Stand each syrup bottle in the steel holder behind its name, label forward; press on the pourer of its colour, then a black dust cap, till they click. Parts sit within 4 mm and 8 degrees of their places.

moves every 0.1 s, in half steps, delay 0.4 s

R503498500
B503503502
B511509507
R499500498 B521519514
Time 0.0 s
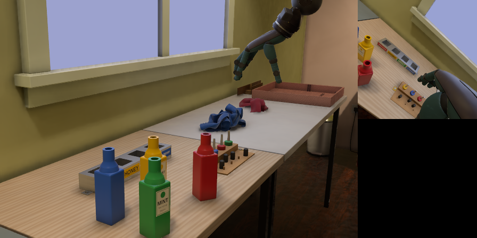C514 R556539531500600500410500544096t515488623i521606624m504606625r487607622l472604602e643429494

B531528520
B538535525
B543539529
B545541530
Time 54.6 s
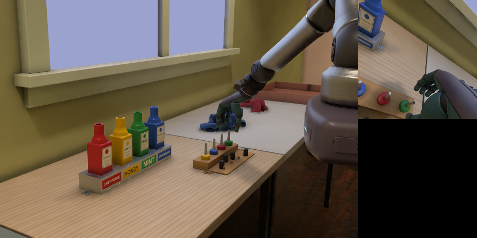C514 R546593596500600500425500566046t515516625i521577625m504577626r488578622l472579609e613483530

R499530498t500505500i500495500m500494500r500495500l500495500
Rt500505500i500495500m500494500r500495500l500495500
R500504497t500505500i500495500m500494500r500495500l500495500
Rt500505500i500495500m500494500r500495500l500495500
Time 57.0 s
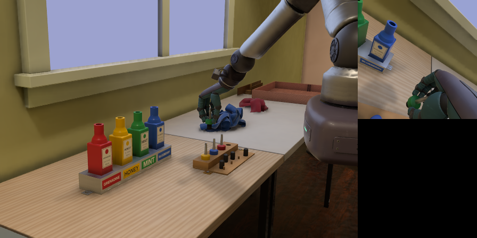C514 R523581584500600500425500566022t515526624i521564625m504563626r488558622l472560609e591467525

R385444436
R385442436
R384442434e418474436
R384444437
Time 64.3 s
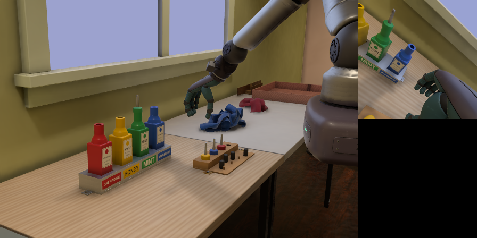C514 R523579577501600500415501553051t515514624i521580625m504579625r488580622l473582609e601469525

R521530506
hold
hold
hold
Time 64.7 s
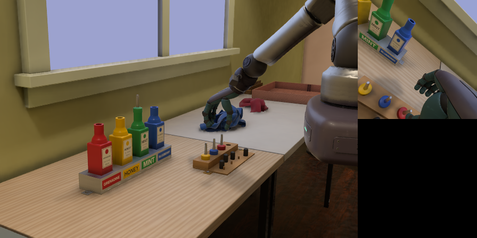C514 R537589583500600500413500549051t515514624i521580625m504579625r488580622l473582609e614480528

hold
R500516497t500505500i500495500m500496500r500495500l500494500
R500534497
R500552497t500505500m500496500r500495500l500494500
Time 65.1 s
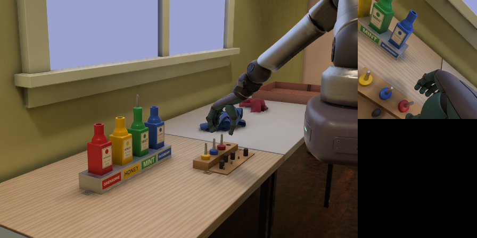C514 R538592584500600500413500549051t515514624i521580625m504579625r488580622l473582609e615482529

R500560497t500504500i500496500m500496500r500495500l500494500
R500556497t500504500i500496500m500496500r500494500l500494500
R500548497i500496500m500496500r500495500l500495500
R500532497t500504500i500496500m500496500r500494500l500495500
R500516497i500496500m500496500r500494500l500495500
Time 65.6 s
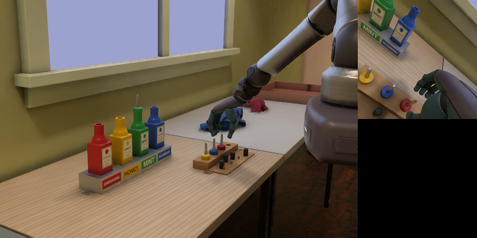C514 R538596584500600500413500549042t515518624i521575625m504576625r488575622l473576609e614485530

Rt499504500i500496500m500496500r500494500l500495500
Rt499504500i500496500m500496500r500494500l500496500
Rt500504500i500496500m500496500r500494500l500496500
Rt500504500i500496500m500496500r500494500l500496500
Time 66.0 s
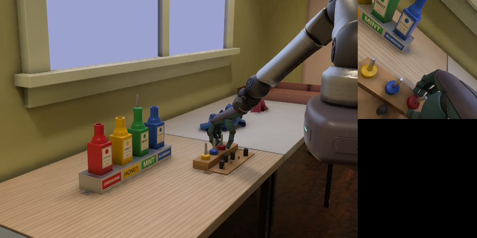C514 R538604583500600500413500549033t516522624i521570625m504571625r488569622l473569609e614491533

Rt500499500i500501500m500496500r500494500l500496500
Rt500502500i500499500m500501500r500501500l500500501
Rt501507498i500497499m500500499l500501500
R502496499t501512497i500495499m500499499
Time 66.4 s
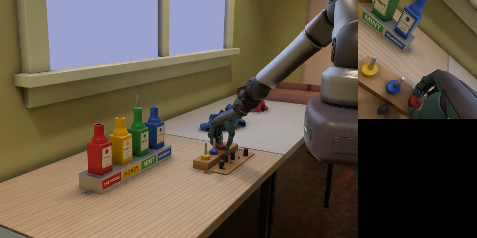C514 R538605583500600500413500549025t515526624i521566625m504565625r488560622l472563609e613492533

R500480497t501509498i500496499
R500460497i500495499m500497500
R495434494m500497499
R485416486t500507499
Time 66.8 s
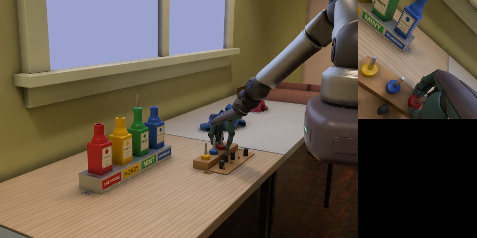C514 R538605583500600500413500549023t515527624i521565625m504565625r488559622l472562609e613492533

R461410470i499495499
R434416452
R411426434t501508498
R400432425t501509498
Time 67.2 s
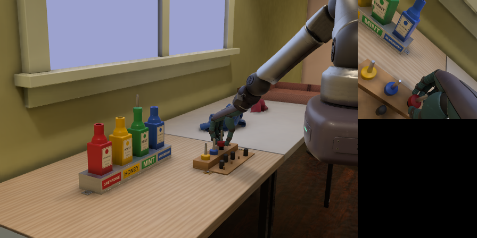C514 R538599583500600500413500549022t515528624i522565625m504565625r488560622l472562609e613485530

R396436421
R393436421i500494498m500497499
R392436419
R392436419
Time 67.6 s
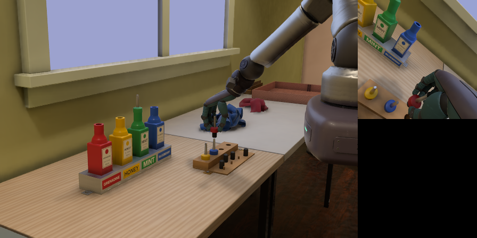C514 R528585576500600500413500549022t515528624i521565626m504565625r488560622l472562609e602471526

R394438418
R392438419t500510497
R391442418
R389446416
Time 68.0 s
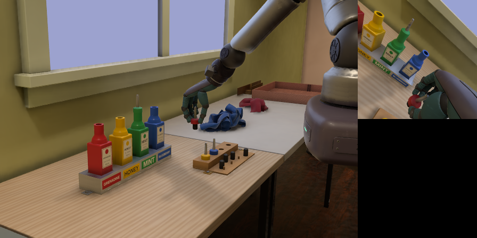C514 R512577565500600500413500549022t515528624i521565625m504565625r488560622l472562609e589461520

R388452415t501510498
R387458416m501496499
R385466414
R384472413
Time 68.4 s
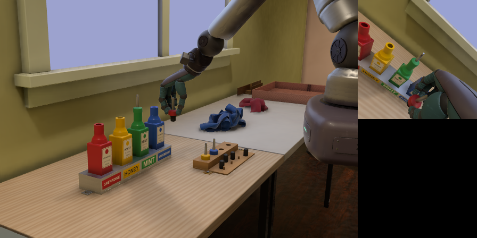C514 R495567552500600500413500549022t515528624i521565625m504565625r488560622l472562609e573452509

R383478411e413504425
R384482413
R391488418
R401494427
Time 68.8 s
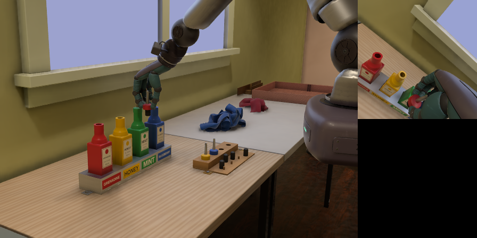C514 R476560538500600500413500549022t515528624i521565625m504565625r488560622l472562609e557447496

R427506444
R451516463
R477516480
hold
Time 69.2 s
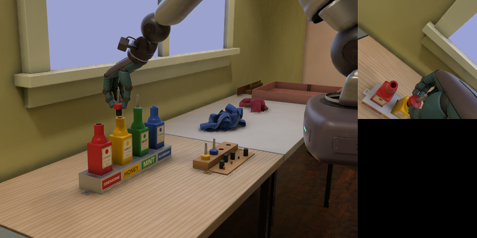C514 R457557524500600500413500549022t515528624i521565625m505565625r488560622l472562609e544448484

hold
hold
R503500500
R503504500
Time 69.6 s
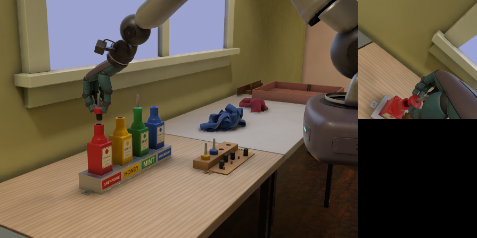C514 R447559516500600500413500549022t515528624i521565625m505565625r488560622l472562609e536452478

R504508502
R504510502
R503512500
R503512500
R502512499
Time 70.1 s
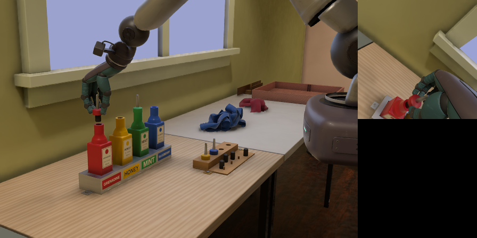C514 R447560516500600500413500549022t515528624i521565625m505565625r488560622l472562609e535452478

R503512500t502510497
R502514499
R503514500
R502512499
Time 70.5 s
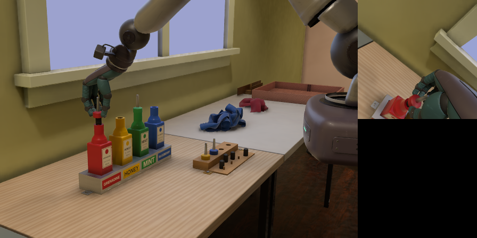C514 R447562516500600500413500549022t515528624i521565625m505565625r488560622l472562609e534453478

R502512499
R502510499
R502508499
hold
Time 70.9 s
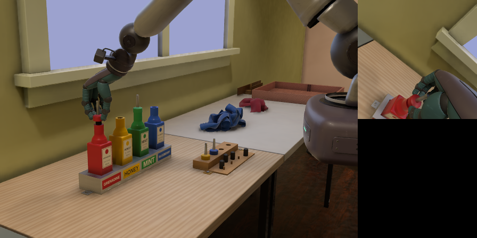C514 R447565516500600500413500549022t515528624i521565625m505565625r488560622l472562609e533454478

hold
hold
R503508500t501513497i499492498m500495498
R503516500t503524492i499486496m500492497
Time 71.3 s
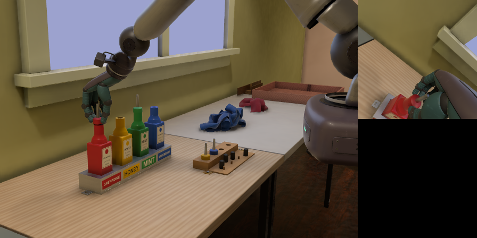C514 R447566516500600500413500549022t515528624i521565625m505565625r488560622l472562609e532455478

R503524500t504532487i499481494m500490496
R503528500t504533486
R502528499i499482493m500490496r500499500l500499500
R503528497t504533486m500491497
hold
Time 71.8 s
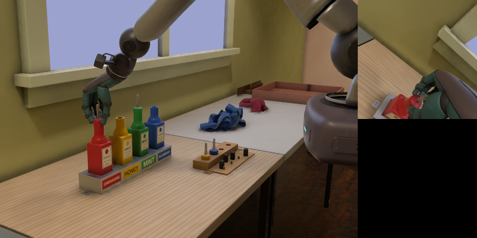C514 R447567516500600500413500549021t515529624i521564625m504565625r488560622l472562609e532456478

hold
R504512499t503525491i499486496m501493498
R504498499t501509498i500495499m500497500
R504496499t500499500i500501500m500501500r500501500l500501500
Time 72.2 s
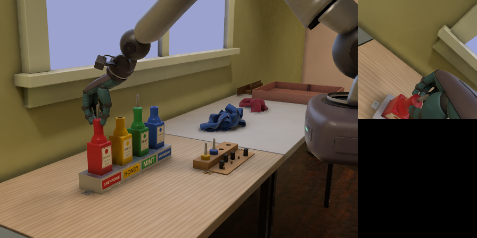C514 R447567517499600501413499549019t515530623i521564625m503564624r488559622l472561609e531456478

Rt500497500i500503500m500503500r500504500l500504500
Rt500496500i500505500m500505500r500506500l500506500
R503494500t500486500i500515500m500513500r500520500l500519500
R503478500t501485500i500512500m500512500l500515501
R503460500t500490500l500513500
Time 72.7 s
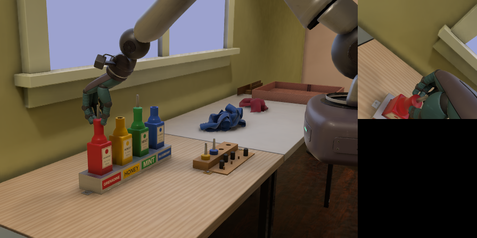C514 R447567516500600500413500549023t515527624i521565625m503565625r488560622l472561609e532456478

R503434500t500498500m501503500
R504414502500502500500
R522410513500508500500
R544424526500516500500
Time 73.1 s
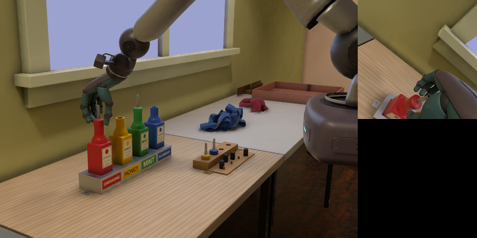C514 R447566516500600500413500549045t515517624i521577625m503576625r488576622l472577610e532455478

R571466544500528500500
R591506559498536501500
R603536566498540501500
R610550568500542500500
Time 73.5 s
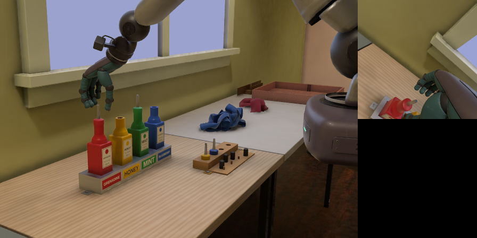C514 R448555517500600500413500550050t515514624i521579625m504579625r488580622l472582609e538450477

R612552570500544500500
R612554570500544500500
R612554570500544500500
R613554571502544499500
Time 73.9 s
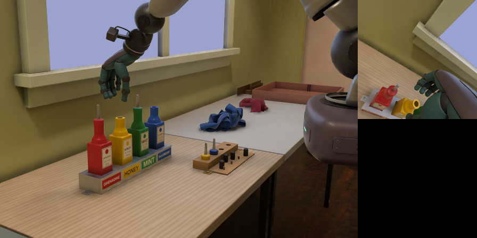C514 R462554526500600500425500566050t515514624i521579625m504579625r488580622l472582609e542445473

R613554571502542499500
R613552571502542499500
R613554571500544500500
R612554570500544500500
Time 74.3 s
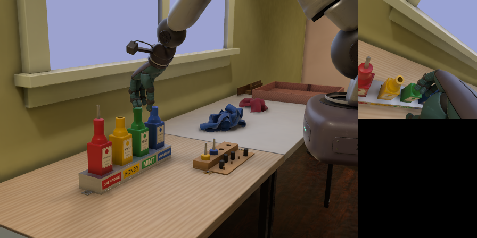C514 R480563538500600499444500583050t515514624i521579625m504579625r488580622l472582609e538448471

R612554570500544500500
R612552570502542499500
R612554570502544499500
R610554568500542500500
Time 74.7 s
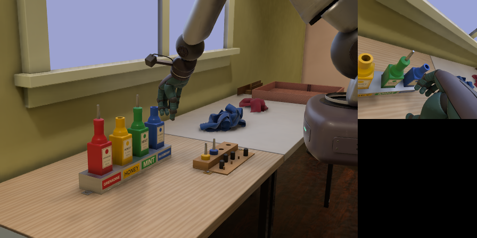C514 R496570548500600500462500593050t515514624i521579625m504579625r488580622l472582609e535451473

R601554563500540500500
R588552556500534500500
R565548538502526499500
R542542524502516499500
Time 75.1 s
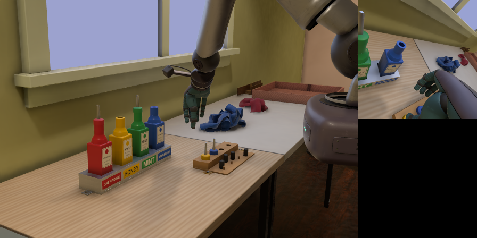C514 R513579560500600500486500599050t515514624i521579625m504579625r488580622l472582609e530458479

R521528511
R510514505
hold
hold
